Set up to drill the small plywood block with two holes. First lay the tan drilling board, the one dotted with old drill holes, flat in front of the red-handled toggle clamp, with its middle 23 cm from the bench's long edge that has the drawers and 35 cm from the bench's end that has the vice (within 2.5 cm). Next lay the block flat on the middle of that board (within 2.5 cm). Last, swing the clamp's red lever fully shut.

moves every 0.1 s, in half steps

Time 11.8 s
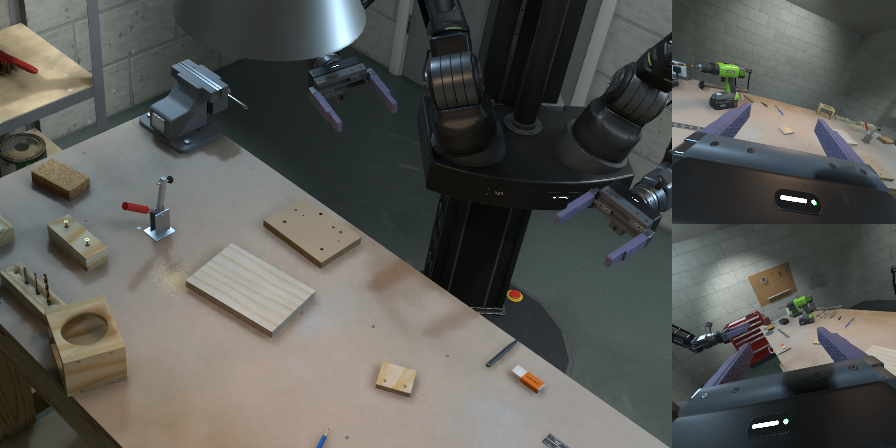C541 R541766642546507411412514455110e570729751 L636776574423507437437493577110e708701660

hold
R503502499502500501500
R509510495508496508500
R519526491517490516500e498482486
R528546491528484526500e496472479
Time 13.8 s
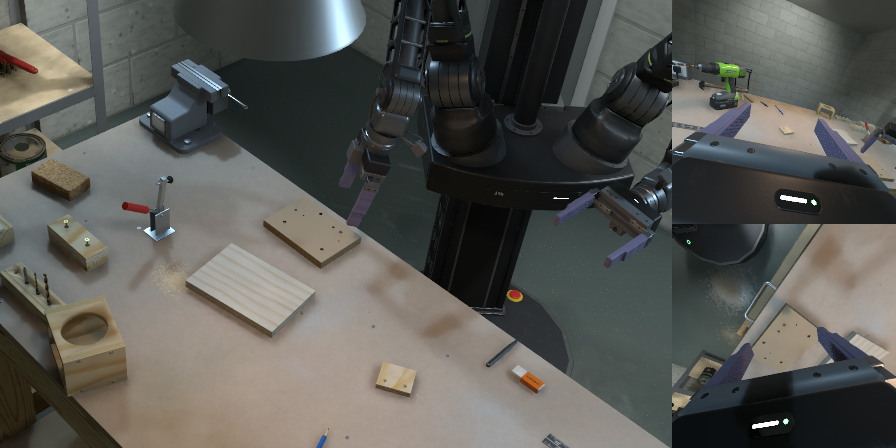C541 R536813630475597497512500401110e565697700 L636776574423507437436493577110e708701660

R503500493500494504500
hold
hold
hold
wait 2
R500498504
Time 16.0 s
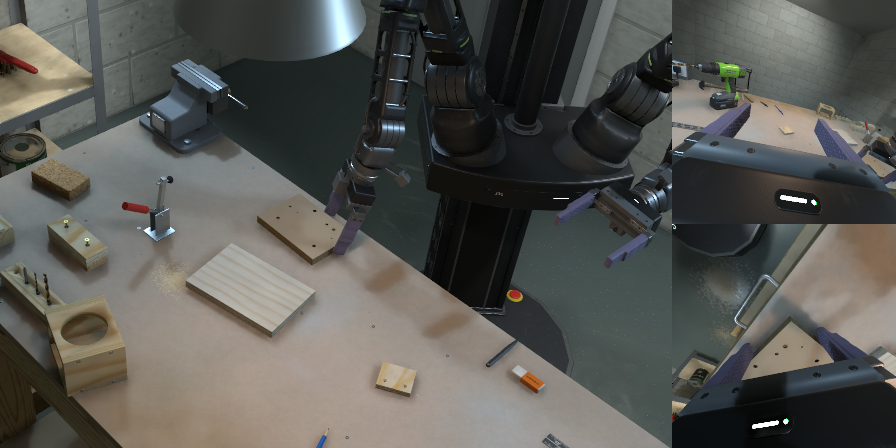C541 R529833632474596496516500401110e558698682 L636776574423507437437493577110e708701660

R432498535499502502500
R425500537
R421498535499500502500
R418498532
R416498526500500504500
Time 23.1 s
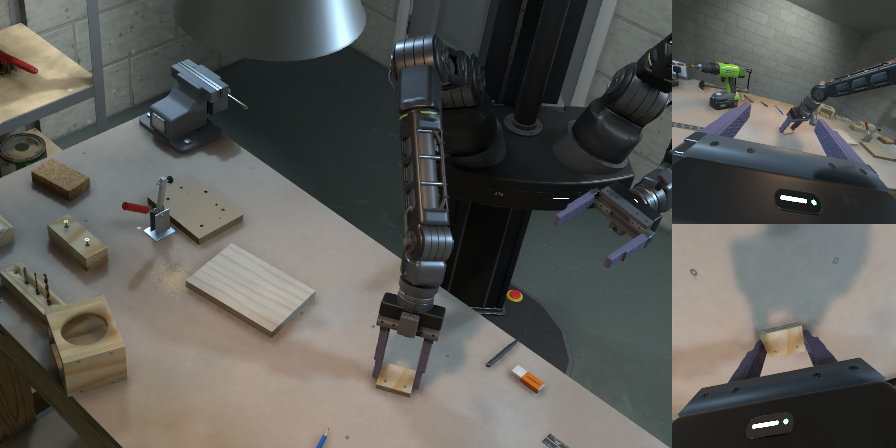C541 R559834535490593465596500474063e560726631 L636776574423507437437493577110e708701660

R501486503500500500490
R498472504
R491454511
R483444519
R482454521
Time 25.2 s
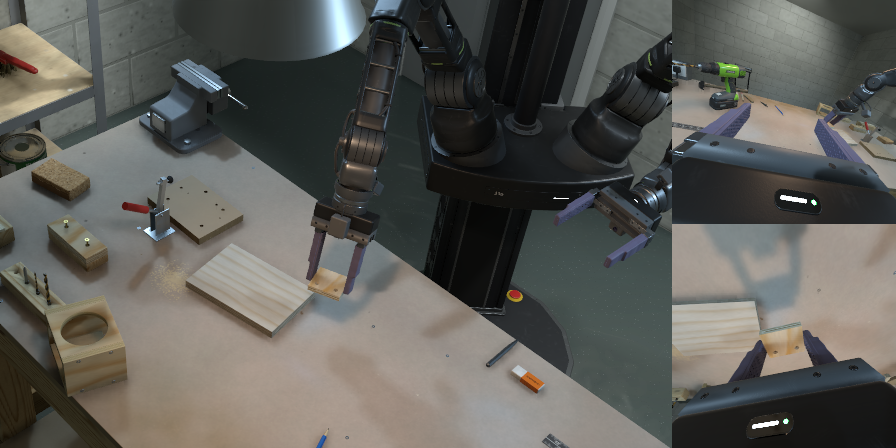C541 R526811570486593467592500460063e553704666 L636776574423507437437493577110e708701660

R429488580500512500500
R429492580500512500500
R429494580502512501500
R427496581502512501500
R427498581500512500500
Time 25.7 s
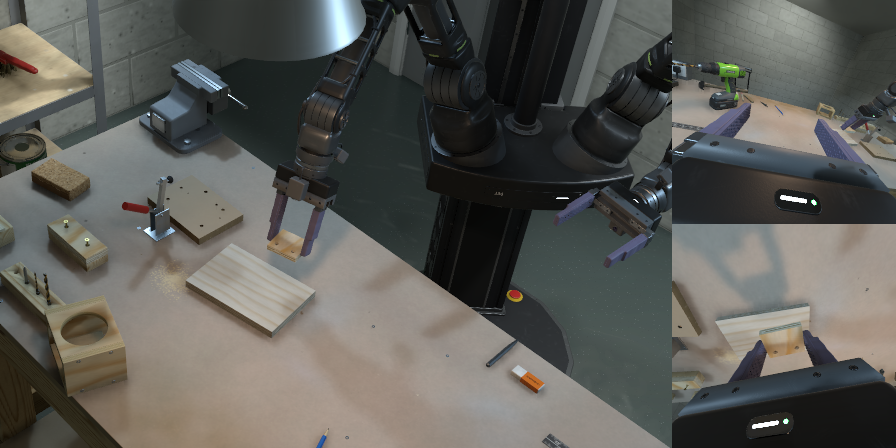C541 R504809595482593469586500449063e554701677 L636776574423507437437493577110e708701660

R429500582500514500500
R429502580500514500500
R429504580500512500500
R429504580501512503500
R429506580501512503500
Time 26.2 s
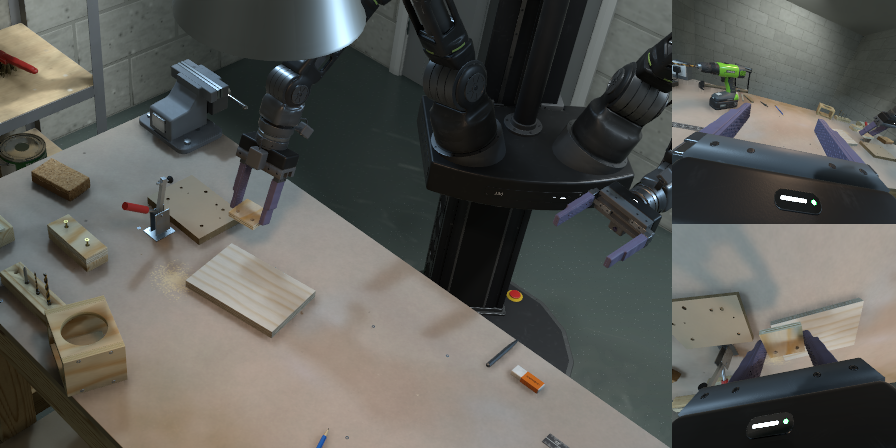C541 R486810614479593471580500440063e554700681 L636776574423507437437493577110e708701660

R429508582500512500500
R426512579500512500500
R427518575500512500500
R431524566499510502500
R438526556499506502500
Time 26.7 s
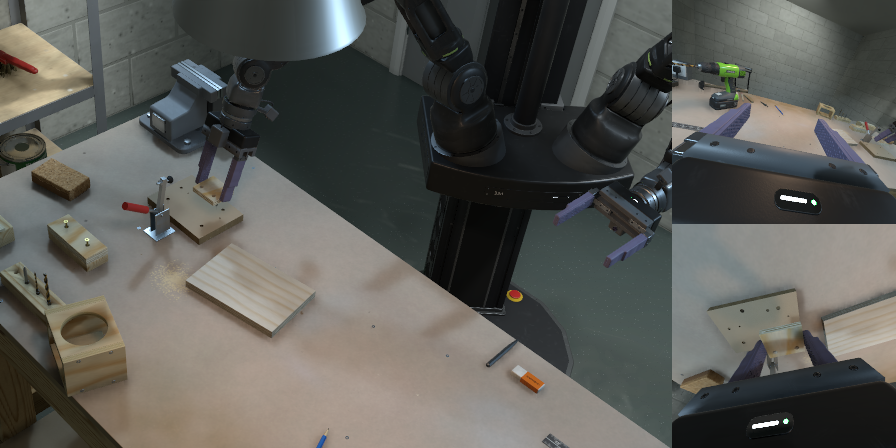C541 R466814635476593474573500432063e547704680 L636776574423507437437493577110e708701660

R454520539
R472514523502502501500
R489506510
R499500506499502502500
hold
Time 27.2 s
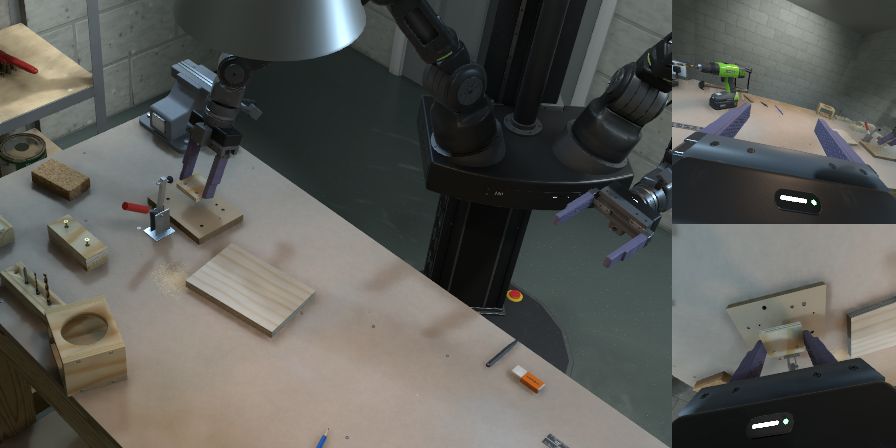C541 R457819643474593475571500430063e542708678 L636776574423507437437493577110e708701660

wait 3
R503496499
hold
hold
R504498502
hold
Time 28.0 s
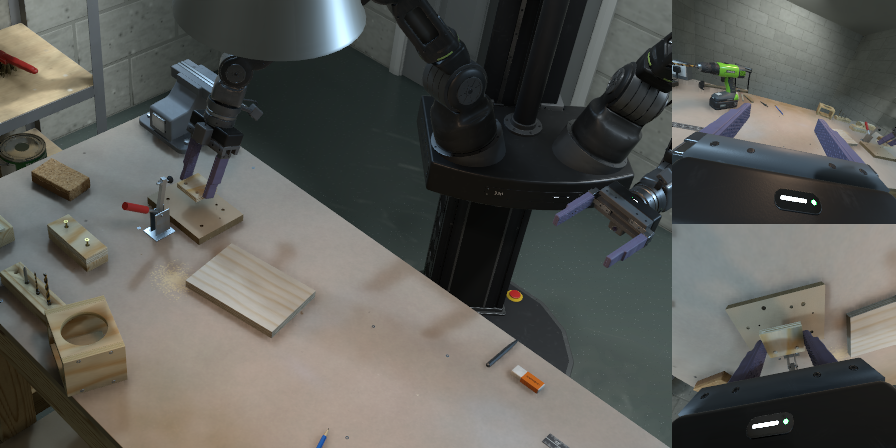C541 R458819642474593474571500430063e543708678 L636776574423507437437493577110e708701660

hold
R499508497e490508502
R494522493
R492532494500498500500
R494536493
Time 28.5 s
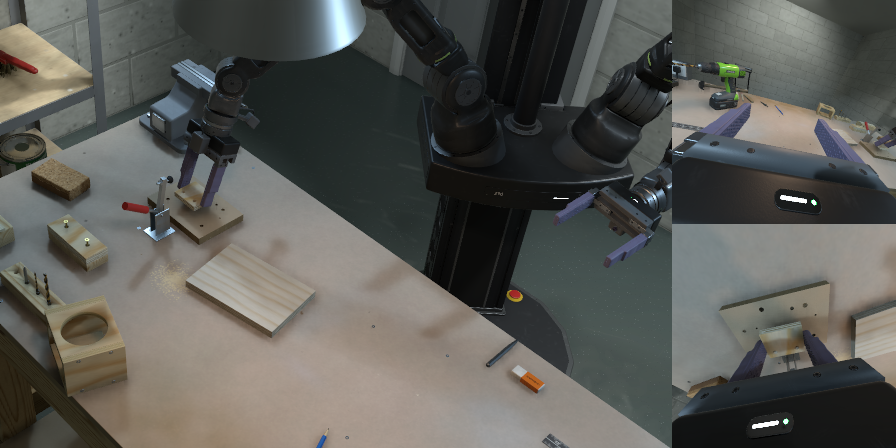C541 R456824641475593474571500430063e540710678 L636776574423507437437493577110e708701660

R497530497
R501522498500500500524
R502510501
hold
hold
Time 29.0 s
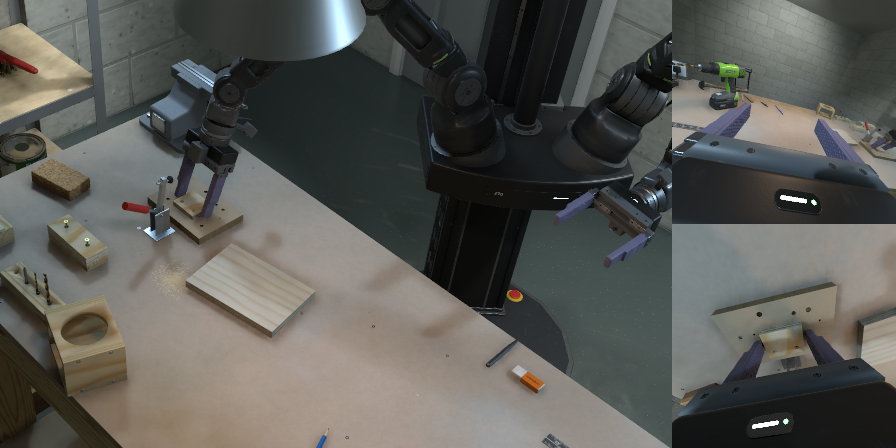C541 R456829640475593474572500430078e537713676 L636776574423507437437493577110e708701660

hold
hold
hold
hold
R501488503
R501474503
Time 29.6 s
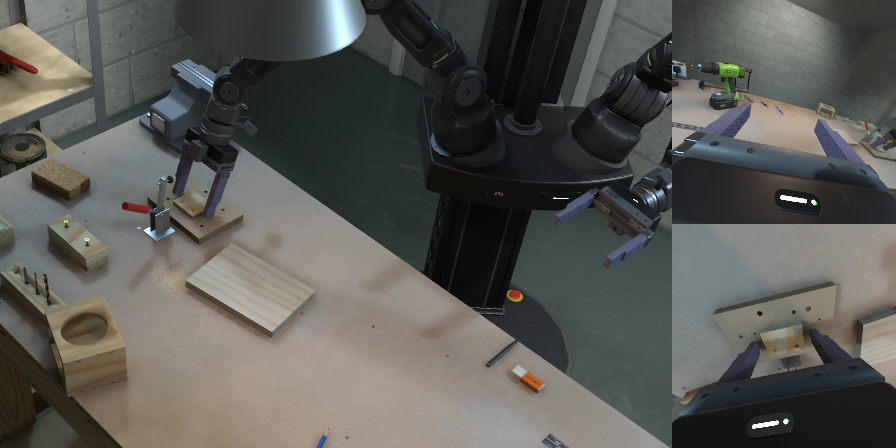C541 R456828641475593474572500430087e537713676 L636776574423507437437493577110e708701660

R504450502
R504428502497500501500
R497414497
R486410487499500502465
R469424467499498502500
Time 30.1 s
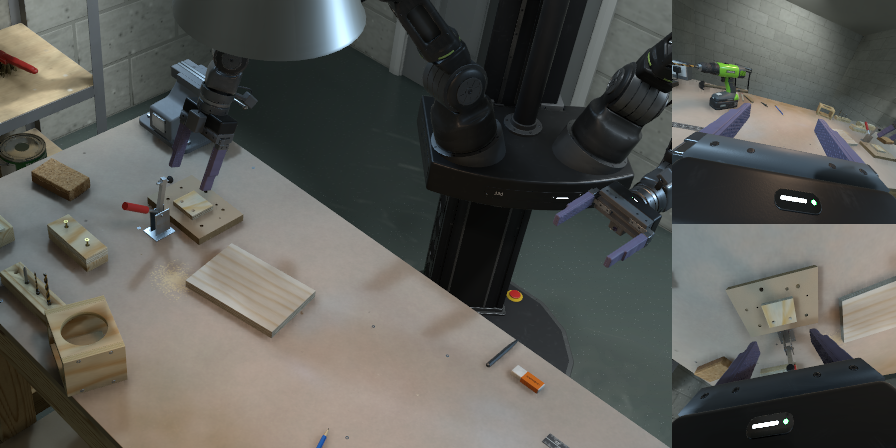C541 R453807638474593473572500430087e544707679 L636776574423507437437493577110e708701660

R454444451
R442472437497500501500
R438492433
R441502437
R450504445
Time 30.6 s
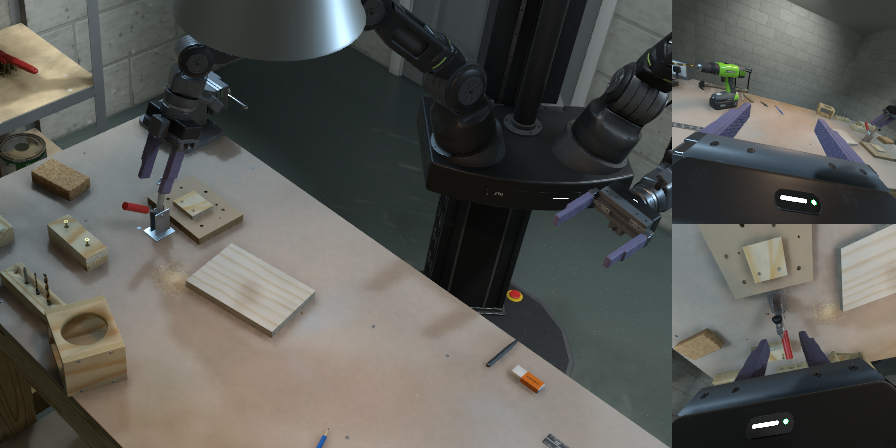C541 R437803621474593472572500431052e534718670 L636776574423507437437493577110e708701660

R464502462
R479498478
R491498491
hold
hold
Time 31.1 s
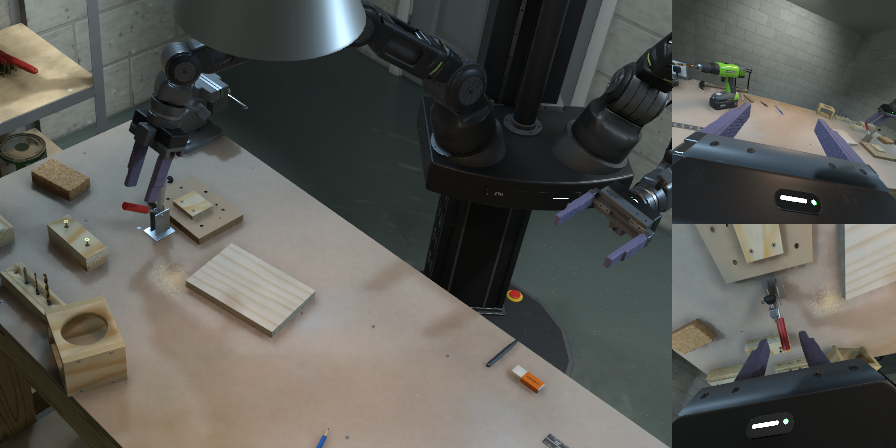C541 R433803617473592472572500431052e529725666 L636776574423507437437493577110e708701660

R501496503499498502500
hold
hold
R504498502
hold
R500502500500500500480
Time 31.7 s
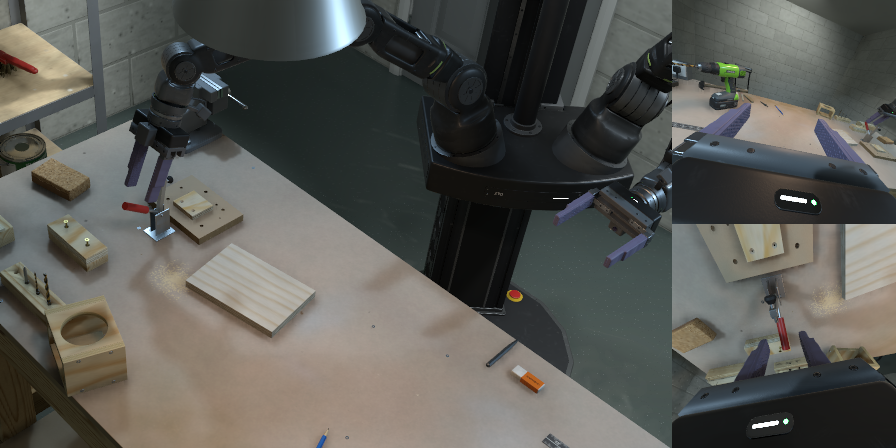C541 R433803617473592472573500431052e529725666 L636776574423507437437493577110e708701660

R493512495
R490526489501500498500
R487536485
R489538486503500499500
R491530491
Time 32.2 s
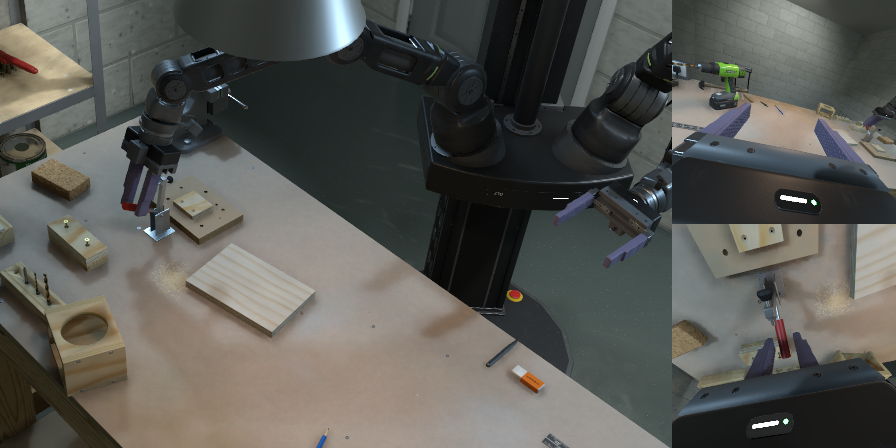C541 R430812613475593473573500431032e525733663 L636776574423507437437493577110e708701660

R495518496
hold
R502498501
hold
R502498501499500502481
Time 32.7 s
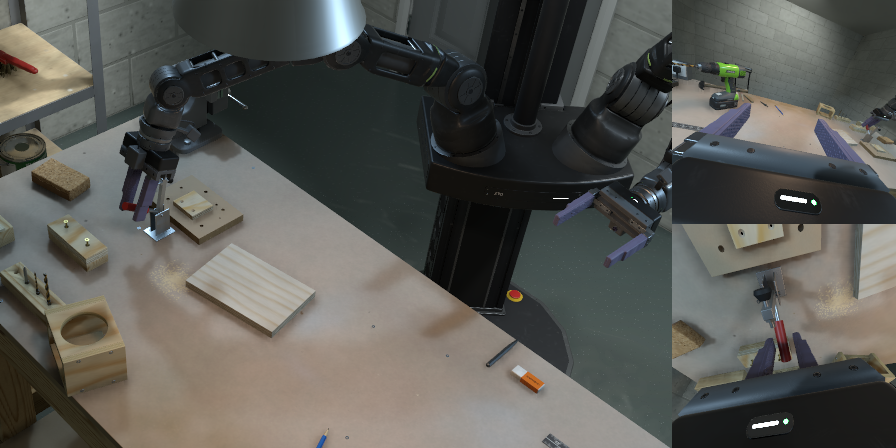C541 R429814613474593473573500431032e524736662 L636776574423507437437493577110e708701660

hold
hold
hold
hold
hold
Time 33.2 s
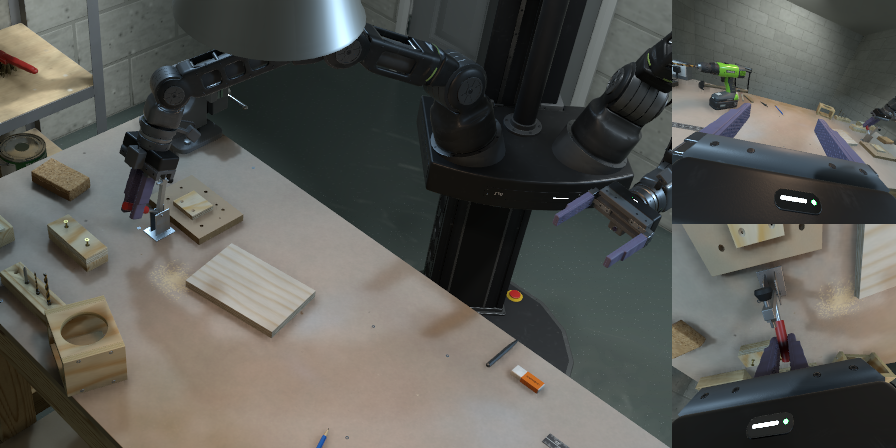C541 R429814613474593473572500431016e524735662 L636776574423507437437493577110e708701660

R505494502498500499500
R507490505497500501496
R513482510495500507500
R520472520491500509500
R529466528489498510500
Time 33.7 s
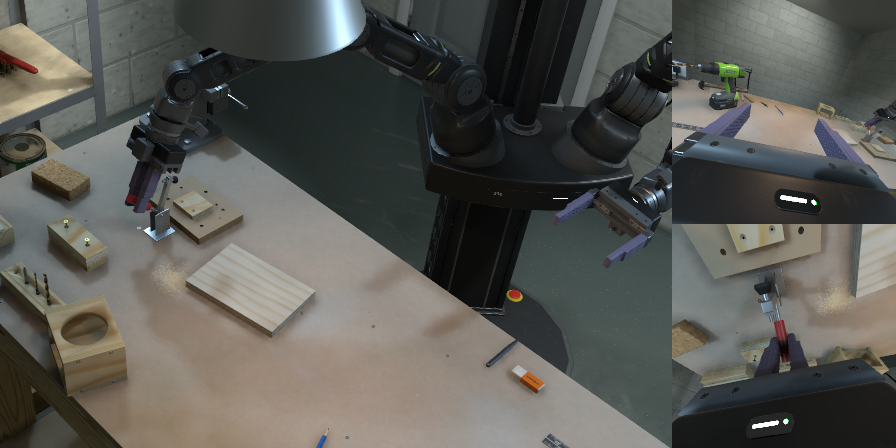C541 R431811615468589468572500430016e528727666 L636776574423507437437493577110e708701660

R534468532487498510500
R537476536486498511500
R538482537488500512500
R538490537489500510500
R536496533490498509506
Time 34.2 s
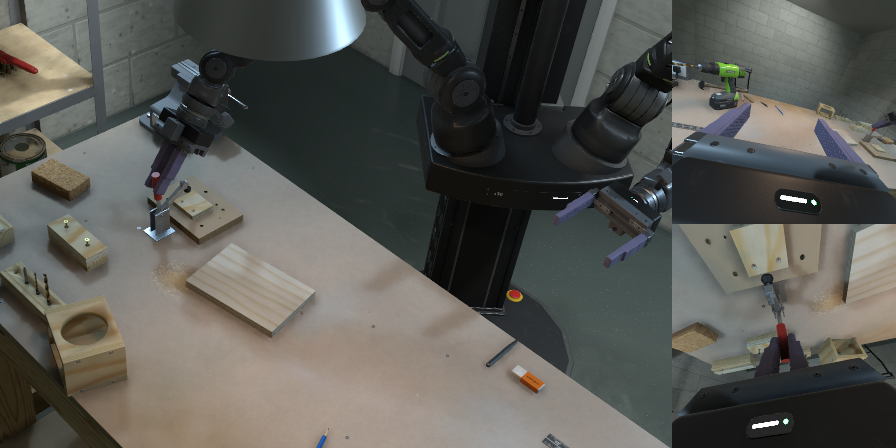C541 R439806624458579456573500431016e538712678 L636776574423507437437493577110e708701660

R531500529492500508500
R526504525494500504500
R524506519494500504500
R522506519496498505500
R521508518497498503500
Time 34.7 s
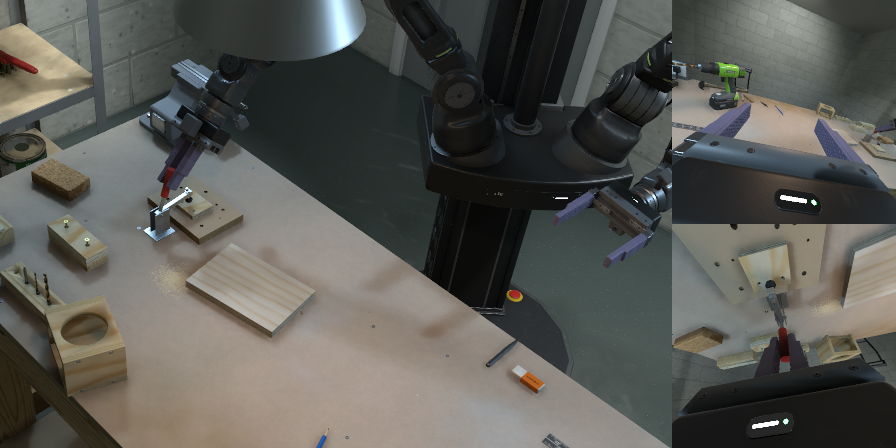C541 R445808630453574452572500430016e542708684 L636776574423507437437493577110e708701660

R516508514497500503500
R507502503497498503526
R508502506
hold
hold
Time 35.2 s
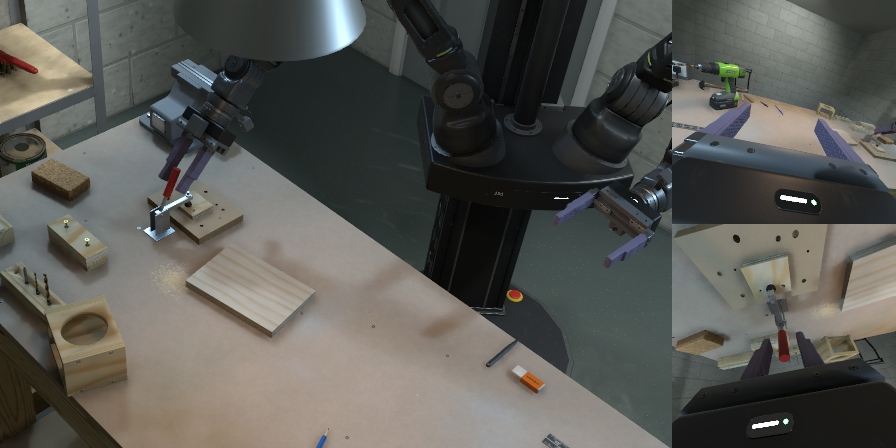C541 R446808630452572450572500431042e543707685 L636776574423507437437493577110e708701660

R501498503
hold
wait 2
R508488508500500500538
R517478516
R528460530
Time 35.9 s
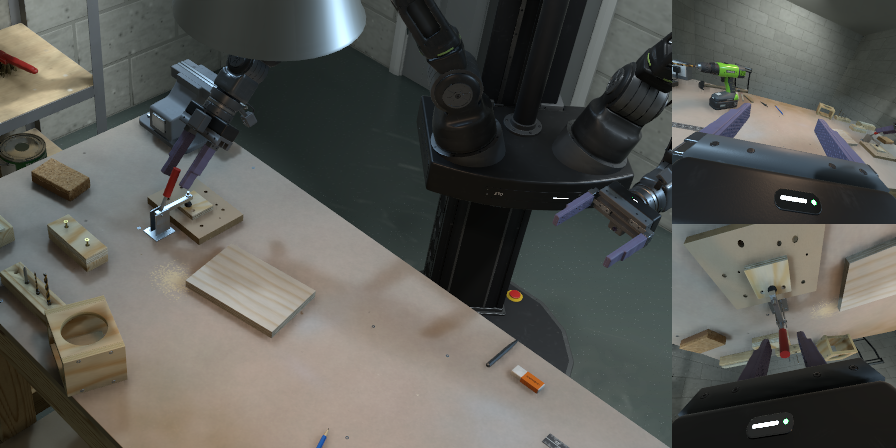C541 R448806632452572450572500431045e545706685 L636776574423507437437493577110e708701660

R538450539501500498500
R542456538509498489500
R538470537520498480500
R534480537525500478500
R529484537522502479500
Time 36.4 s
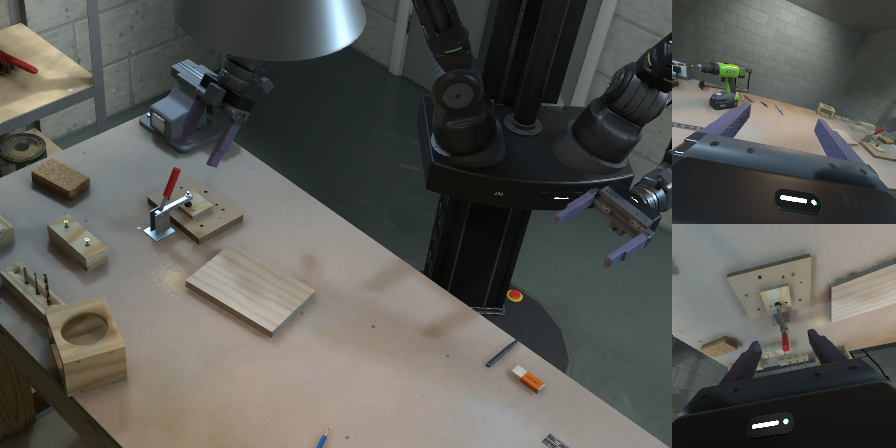C541 R458796643462584460573500431080e556699686 L636776574423507437437493577110e708701660

R523488528515502485500
R514494517510500491500
R507496510
hold
R504498502501500498500
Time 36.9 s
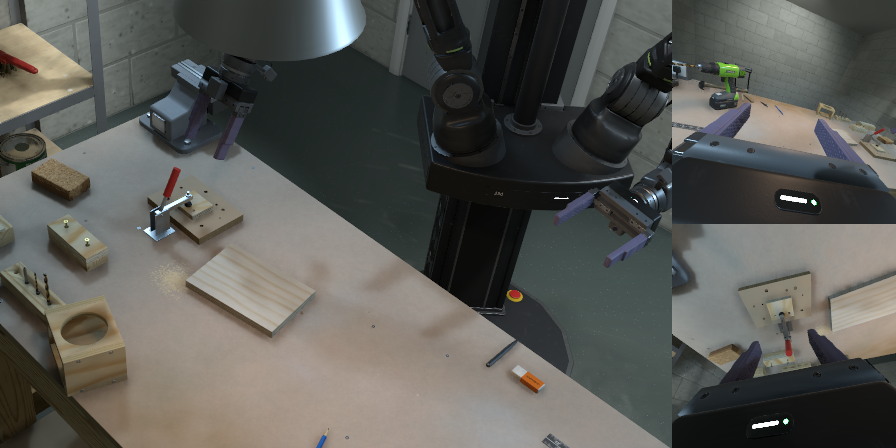C541 R461795646467588466572500431080e558699686 L636776574423507437437493577110e708701660

hold
R502498501
hold
hold
hold
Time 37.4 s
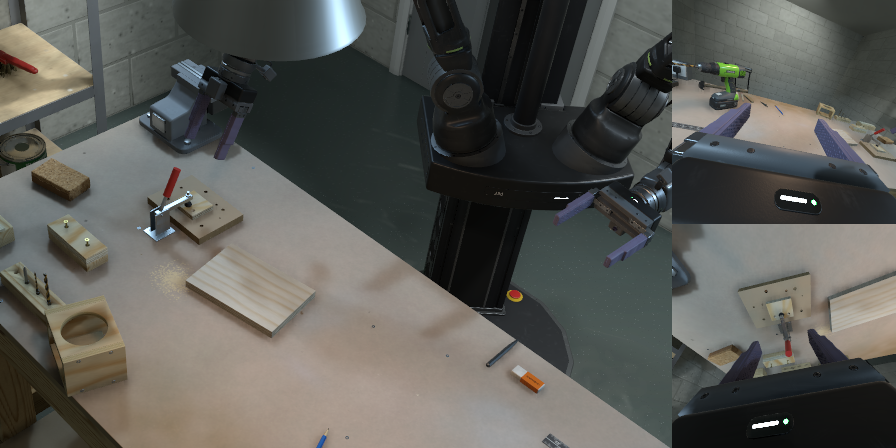C541 R461795646468588466572500431080e557699686 L636776574423507437437493577110e708701660

hold
hold
hold
hold
hold
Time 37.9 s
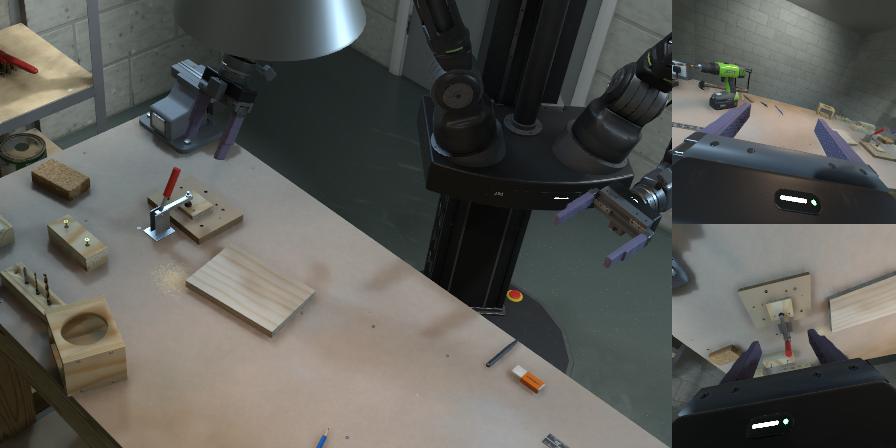C541 R461795646468588466572500431080e557699686 L636776574423507437437493577110e708701660

done
